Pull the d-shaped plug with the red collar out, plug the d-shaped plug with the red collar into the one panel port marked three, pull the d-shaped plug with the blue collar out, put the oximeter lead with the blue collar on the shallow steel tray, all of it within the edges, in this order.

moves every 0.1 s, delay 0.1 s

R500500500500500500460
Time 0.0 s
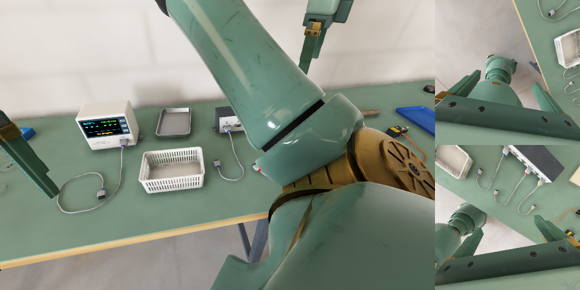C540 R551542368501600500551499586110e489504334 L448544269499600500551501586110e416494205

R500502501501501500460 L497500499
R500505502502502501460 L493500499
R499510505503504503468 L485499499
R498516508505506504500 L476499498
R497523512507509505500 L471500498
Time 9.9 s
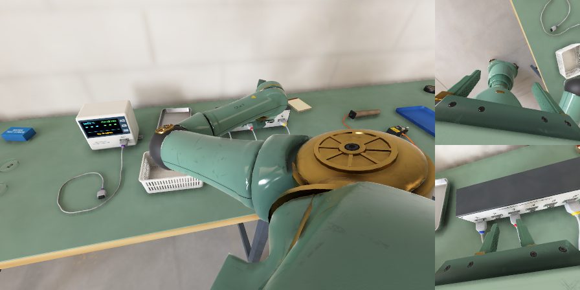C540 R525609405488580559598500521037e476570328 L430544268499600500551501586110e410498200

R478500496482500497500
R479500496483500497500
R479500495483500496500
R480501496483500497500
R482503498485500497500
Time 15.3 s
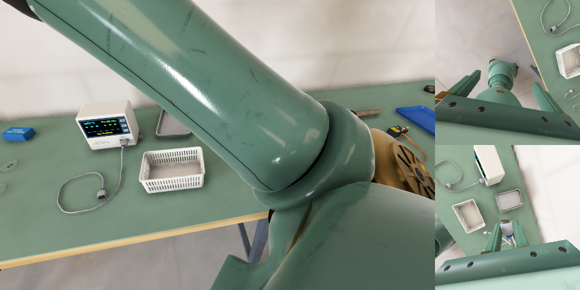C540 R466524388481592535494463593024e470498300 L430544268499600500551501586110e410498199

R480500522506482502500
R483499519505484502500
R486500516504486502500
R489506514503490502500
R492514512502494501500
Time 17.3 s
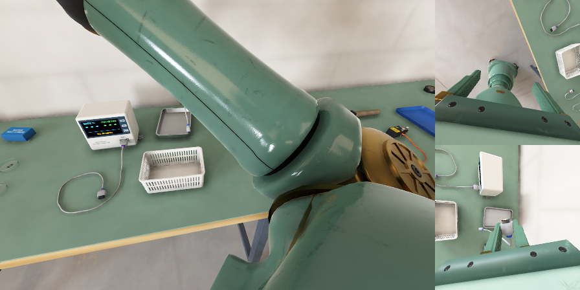C540 R453538403465587534463453580024e472503313 L430544268499600500551501586110e410498199

hold
hold
hold
hold
hold
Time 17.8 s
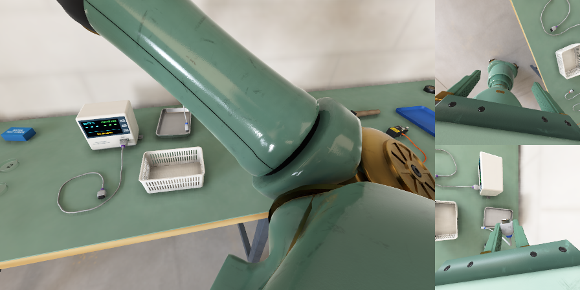C540 R453538403465587534463453580024e472503313 L430544268499600500551501586110e410498200

hold
hold
hold
hold
hold
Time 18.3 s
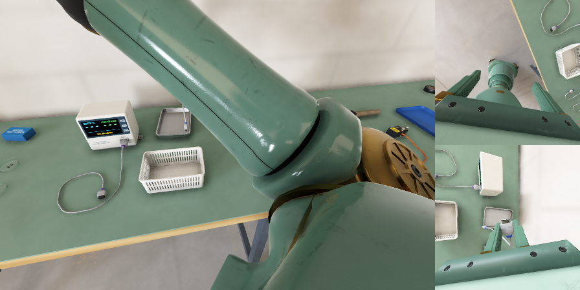C540 R453538403465587534463453580024e472503313 L430544268499600500551501586110e410498199

hold
hold
hold
hold
hold
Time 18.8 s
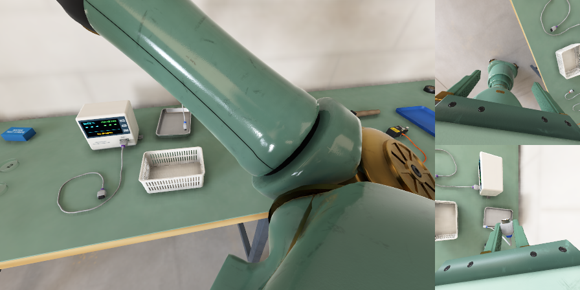C540 R453538403465587534463453580024e472503313 L430544268499600500551501586110e410498199

hold
hold
hold
hold
hold
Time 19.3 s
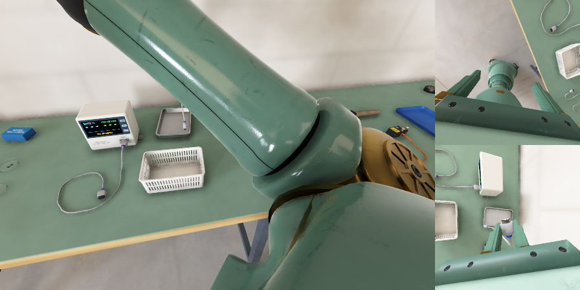C540 R453538403465587534463453580024e472503313 L430544268499600500551501586110e410498199

hold
hold
hold
hold
hold
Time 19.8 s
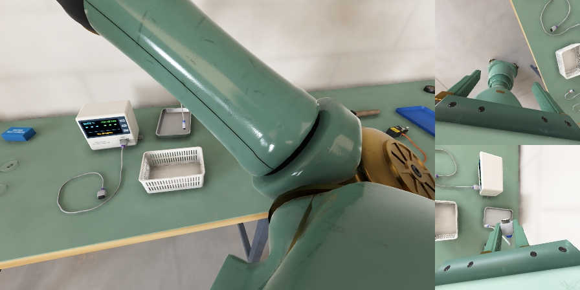C540 R453538403465587534463453580024e472503313 L430544268499600500551501586110e410498199

hold
hold
hold
hold
R500504500
